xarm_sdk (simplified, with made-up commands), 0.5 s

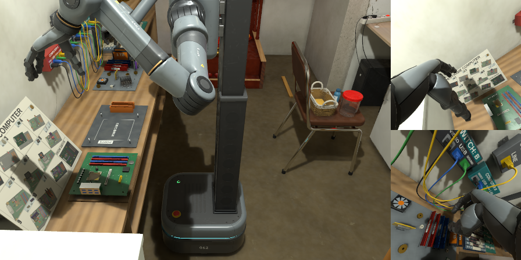R 499 -459 194, -2 -26 -97, 95 -29 6, 13, tips 17 26 123, 25 67 125, 6 44 75, -13 40 66. L 407 448 473, 0 0 -100, -100 0 0, 96, tips 17 13 122, 29 -106 123, 6 -107 125, -18 -107 121. Base. Camera 33 1249 872, 1 -80 -60, -100 0 0
right.set_servo_cartesian([499.5, -459.3, 193.6, 176.5, 14.7, 72.0])
right.set_gripper_position(111)
right.move_thumb(16.9, 26.2, 123.4)
right.move_index(25.3, 66.6, 124.9)
right.move_middle(5.6, 44.0, 75.0)
right.move_ring(-13.1, 39.9, 66.3)
left.set_servo_cartesian([407.3, 448.4, 473.0, -180.0, 0.0, -90.0])
left.set_gripper_position(850)
left.move_thumb(16.9, 12.7, 121.9)
left.move_index(29.1, -106.0, 123.5)
left.move_middle(5.6, -107.0, 124.6)
left.move_ring(-18.0, -107.0, 121.0)
base.move(0.0, 0.0, 0.0)

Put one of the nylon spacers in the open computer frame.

right.set_servo_cartesian([499.8, -459.2, 100.7, 176.4, 14.6, 72.0])
right.set_gripper_position(116)
right.move_thumb(16.5, 25.7, 123.9)
right.move_index(25.4, 66.8, 125.0)
right.move_middle(5.6, 44.0, 75.3)
right.move_ring(-13.1, 39.9, 66.4)
left.set_servo_cartesian([407.5, 448.8, 473.0, -180.0, 0.0, -90.0])
